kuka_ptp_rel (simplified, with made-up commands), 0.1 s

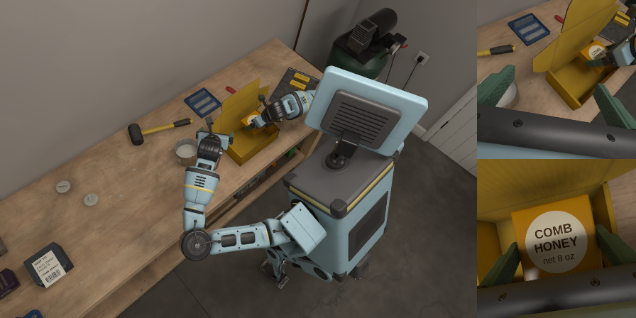R joints 104 23 -72 109 -123 102 77, 531 -64 1008, 47 0 -88, 0 -100 -1, 100. L joints 128 65 -78 116 -78 56 5, 517 195 1177, 51 -61 -61, -77 -64 0, 110. Torso joints 424. Base. Camera -28 681 2234, 33 -38 -86, -67 -74 7

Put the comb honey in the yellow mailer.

R: PTP_REL {A1 -0.59, A2 0.19, A3 -0.38, A4 -0.21, A5 -0.66, A6 -0.67, A7 -0.23}
R: GRIP(95.8)
L: PTP_REL {A1 0.00, A2 -0.05, A3 -0.01, A4 -0.03, A5 -0.02, A6 0.00, A7 0.02}
